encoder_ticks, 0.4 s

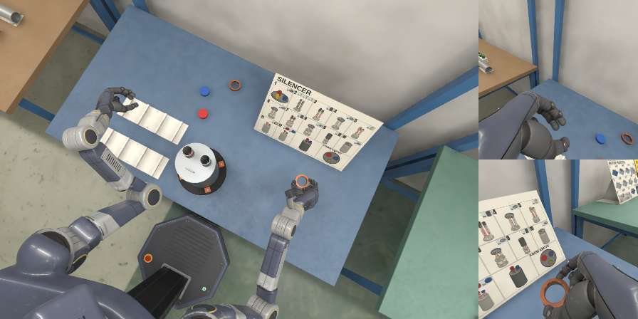R joints 66 36 -71 94 9 -56 86, 600 -322 145, 55 36 -75, 55 -83 1, 28, tips 16 17 124, 16 76 125, 6 45 62, -10 42 56, -22 42 51. L joints -11 48 38 112 -15 -98 29, 550 321 335, 52 -37 -77, -58 -82 0, 17, tips 15 -31 125, 23 -63 125, 6 -63 125, -10 -40 66, -22 -39 59. Torso joints 589. Base. Camera 382 -155 1260, 16 8 -98, 46 -89 1
2801,2456,1234,3119,2153,1406,3030,28,16,17,124,16,76,125,6,45,62,-10,42,56,-22,42,51,1921,2600,2482,3319,1877,932,2373,17,15,-31,125,23,-63,125,6,-63,125,-10,-40,66,-22,-39,59,589,0,0,2048

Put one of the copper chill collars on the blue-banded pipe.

2758,2467,1218,3261,2189,1289,3022,13,19,47,116,19,48,117,6,45,62,-11,42,56,-22,42,51,1921,2599,2482,3320,1877,933,2373,17,15,-30,125,23,-63,125,7,-63,125,-10,-40,66,-21,-39,60,590,0,0,2048
